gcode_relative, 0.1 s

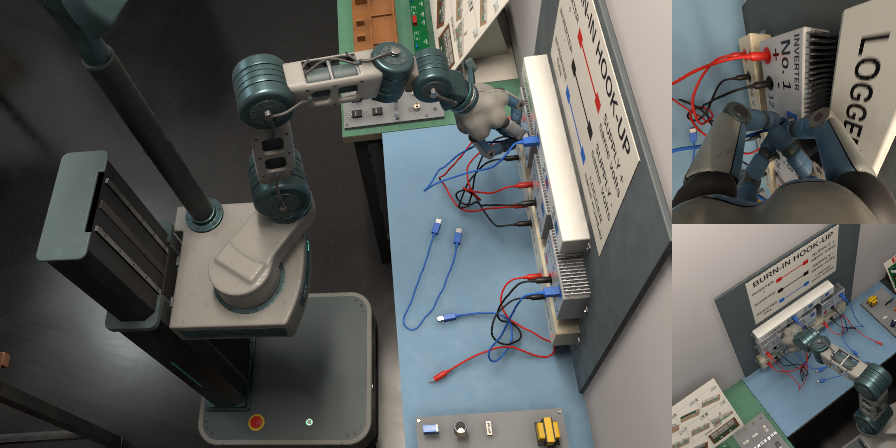R 623 215 253, 61 4 -79, 58 -71 41, 0, tips 0 -20 154, 3 0 146, 0 -13 133, -18 0 154. Base. Camera 469 -580 1377, -15 48 -87, 99 3 -16

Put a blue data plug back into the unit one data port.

G91 G1 X0.1 Y0.1 Z1.1 A0.3 B-0.7 C0.1 S0.0
